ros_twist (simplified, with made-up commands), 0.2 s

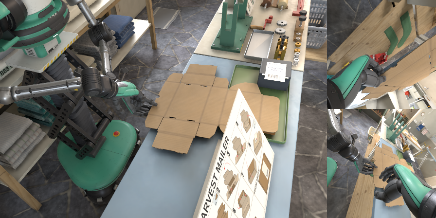R 483 -193 135, 0 0 -100, 35 94 0, 40, tips 15 19 124, 21 74 125, 4 74 125, -13 75 122, -27 77 109. L 516 -55 8, 100 -5 5, -5 1 100, 0, tips 15 -39 125, 19 -53 125, 4 -53 126, -13 -53 123, -28 -50 108. Base. Camera 881 -725 784, -30 62 -73, 93 35 -9

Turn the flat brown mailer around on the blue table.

right_twist: {linear: {x: 0.000, y: 0.000, z: 0.000}, angular: {x: 0.00, y: 0.00, z: 0.00}}
right_gripper: {position: 0.040}
right_thumb: {thumb_x: 0.000, thumb_y: 0.000, thumb_z: 0.000}
right_index: {index_x: 0.000, index_y: 0.000, index_z: 0.000}
right_middle: {middle_x: 0.000, middle_y: 0.000, middle_z: 0.000}
right_ring: {ring_x: 0.000, ring_y: 0.000, ring_z: 0.000}
right_little: {little_x: 0.000, little_y: 0.000, little_z: 0.000}
left_twist: {linear: {x: -0.025, y: -0.002, z: -0.001}, angular: {x: 0.00, y: 0.00, z: 0.00}}
left_gripper: {position: 0.001}
left_thumb: {thumb_x: -0.001, thumb_y: 0.010, thumb_z: 0.000}
left_index: {index_x: 0.001, index_y: -0.009, index_z: 0.001}
left_middle: {middle_x: -0.002, middle_y: -0.013, middle_z: -0.001}
left_ring: {ring_x: -0.002, ring_y: -0.014, ring_z: 0.002}
left_little: {little_x: -0.003, little_y: -0.009, little_z: 0.000}
cmd_vel: {linear: {x: 0.000, y: 0.000}, angular: {z: 0.00}}
